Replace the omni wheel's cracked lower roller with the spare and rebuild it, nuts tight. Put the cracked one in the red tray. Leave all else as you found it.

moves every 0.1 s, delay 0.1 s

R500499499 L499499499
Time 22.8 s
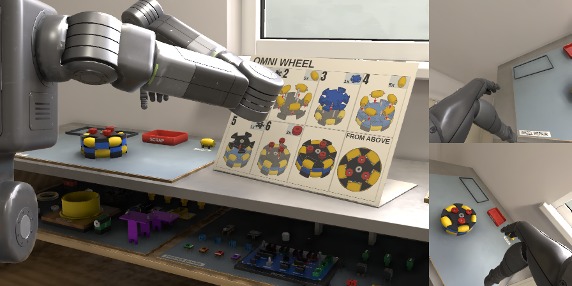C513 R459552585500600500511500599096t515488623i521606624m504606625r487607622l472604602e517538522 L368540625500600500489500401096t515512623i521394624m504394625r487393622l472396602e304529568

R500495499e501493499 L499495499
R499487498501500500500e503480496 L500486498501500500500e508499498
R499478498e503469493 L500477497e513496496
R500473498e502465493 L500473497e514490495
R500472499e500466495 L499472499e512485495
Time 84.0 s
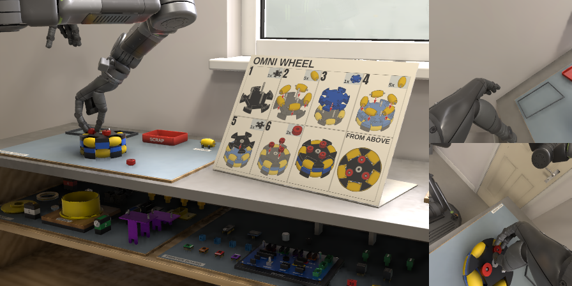C513 R419572608500600500402500519014t515533624i524562626m506562625r490540560l479540554e476495541 L389522667500600500452500412096t515512623i521394624m504394625r487393622l472396602e315520630

R499499500500445500500t500511497i499492498l500501498
R499499499500445499500t500510497i499493498r500501498
R499499499500445499500t500509497i498494498m500496498r500501498l500501499
R499499499500444499500t500507498i499495499m500497499
R500500499500444499500i499496499r500502499
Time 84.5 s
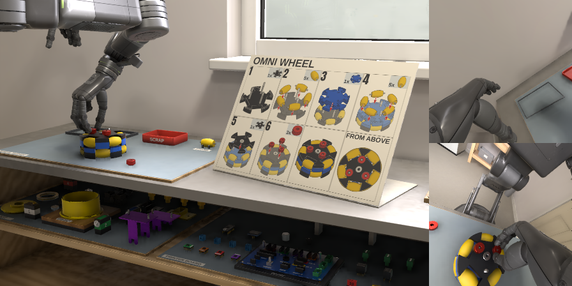C513 R419572608499600500431500428014t515532624i524561625m506562625r490541556l478542551e461502559 L389522667500600500452500412096t515512623i521394624m504394625r487393622l472396602e315520630

R500499499500444499500t501509497i499495498e465492526
R500499499500445498500
R500499500501444498500t500508498i499496499
R500499499501444499500t500511497i499494498m500496498
R500499499501444499500t500513496i499493498m500495498
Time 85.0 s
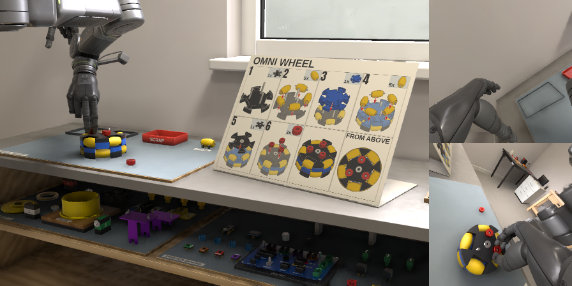C513 R418572608499600500524500403014t516533624i524561626m506562625r490543556l478542551e446498570 L388522667500600500452500412096t515512623i521394624m504394625r487393622l472396602e315520630

R500500499501444499500t500513496i499491497m499494498
R500499499501444499500
R501499499501443499500
R501499499501443499500
R501499499500444499500
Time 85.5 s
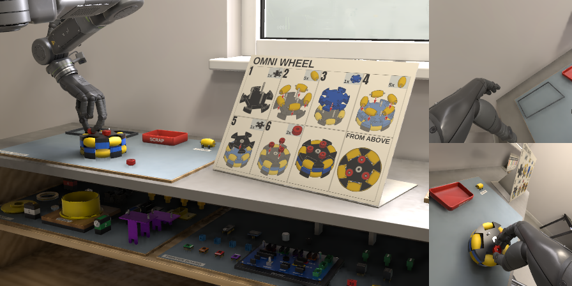C513 R418572608500600500595500469012t515533624i525561625m505561625r490543556l478542551e445490570 L388522667500600500452500412096t515512623i521394624m504394625r487393622l472396602e315520630

R501500498500444500500e522492485
R501500499500445500500e534502477
R501499499501445500500t501511497i498493498m501496498
R501499499501445500500
R501499499500445500500t501511497i498495499
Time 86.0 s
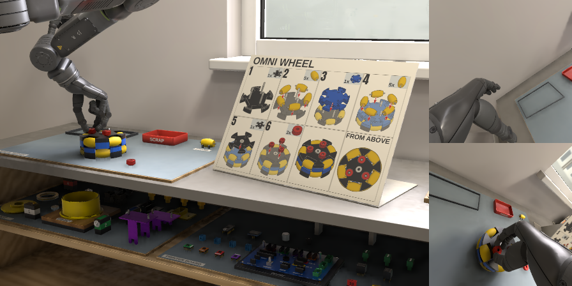C513 R418572608500600500577500564013t515532624i524560625m506561625r490543556l478542551e458485561 L389521667500600500452500412096t515512623i521394624m504394625r487393622l472396602e315520630

R500500499500449500500t501510497m500497499
R500500499500455501500e528501467
R500499499500463501500t501509498m500498500e527512468
R501499499501473501500t501508498i499496498m500498499e521515474
R501500500501485500500t501507498
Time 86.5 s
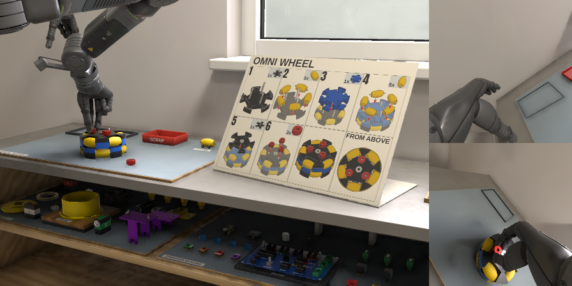C513 R418572608500600500506500600014t515532624i523560626m506561625r490543556l478542551e472483545 L389522667500600500452500412096t515512623i521394624m504394625r487393622l472396602e315520630

R500500500500495500500t500505499i500496499m500499500r500500501
Rt500508498i500495499m500498500l501499501
Rt500511497i499494498m500497499
Rt500509498i499495499l501500500
Rt500503500i500499500m500499500l500501499
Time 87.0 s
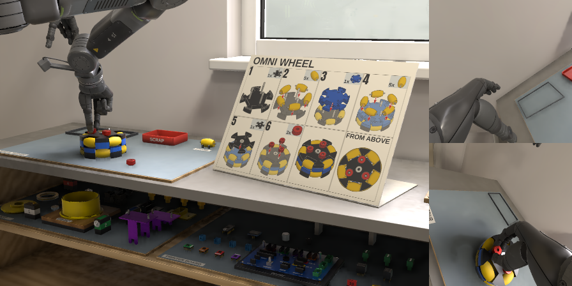C513 R419572608500600500498500600014t515531625i524560626m506560625r490543557l479541552e474484542 L389522667500600500452500412096t515512623i521394624m504394625r487393622l472396602e315520630

Rt500499500i500501500m500501500
R500500499500502500500t500498500i500502500m500502500
R500499499500503500500t500498500i500503500m500503500
R499498499500504500500t500498500i500503500m500503500
R499498499500507500500t500495500i500506500m500506500r500499501l500499501
R499498499500514500500t500495500i500507500m500506501r500498503
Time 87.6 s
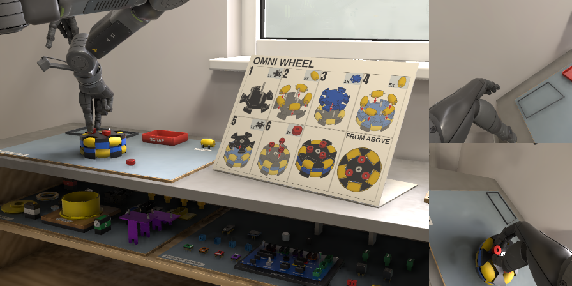C513 R419572608500600500503500600021t515528625i524564626m506564625r490543557l478542551e474485542 L389522667500600500452500412096t515512623i521394624m504394625r487393622l472396602e315520630

R499498499500522500500r500499503l500498505
R499498499500532500500m500502500r500497504l500499503
R499498499500540500500r500499506l501498504
R499498499500548499500i499500500l501499503
R499499500500553499500
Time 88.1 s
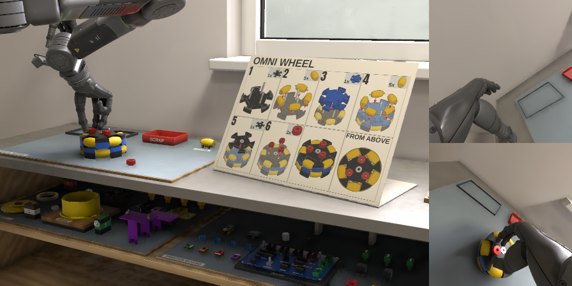C513 R419571608499600500554500584031t515524625i524570626m506570625r490540564l479539556e470490550 L389522667500600500452500412096t515512623i521394624m504394625r487393622l472396602e315520630

R499499500500555499500l500500502
R499499500500555500500r500500501
R499499499499555500500l500500501e471512523
R500499499499556500500l500500501e469496523
R500499499499555499500e472487519
